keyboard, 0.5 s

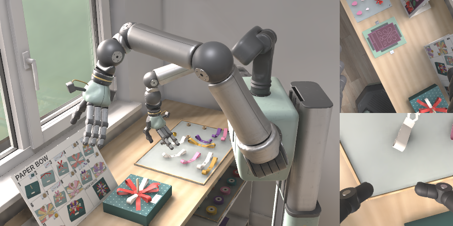R -65 1069 1808, 7 99 -8, 79 -11 -60, 48, tips 0 -37 135, 23 102 129, 0 29 130, -23 102 130. L -250 617 1122, -37 90 -23, -52 0 85, 126, tips 0 76 145, 23 -74 147, 0 -74 147, -23 -74 147. Base. Camera 1167, 0 45 89, 100 1 0

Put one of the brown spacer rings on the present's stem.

R> d44 f10 w101 i1 q21 j2 x5 thumb 0 2 -2 middle 0 -1 0 ring 0 -1 0
